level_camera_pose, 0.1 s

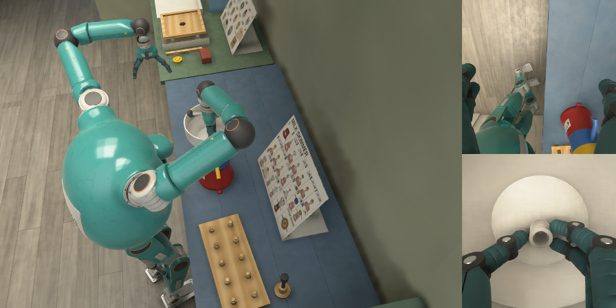R -124 1184 1060, -1 100 3, -4 -3 100, 24, tips 0 -21 145, 12 20 147, -12 19 146. L -398 1150 1405, 0 100 0, 99 0 16, 126, tips 0 78 143, 12 -78 145, -12 -78 145. Base. Camera 1470, -3 78 63, 100 4 0
R469796515499600503496497600024t500500500i500500500m500500500 L400788601500600500599500516126t500500500i500500500m500500500 B500500500

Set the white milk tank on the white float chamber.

R469790515499600503496497600032t500497501i500504500m500504501 L400787601500600500599500516126t500500501i500501500m500501500
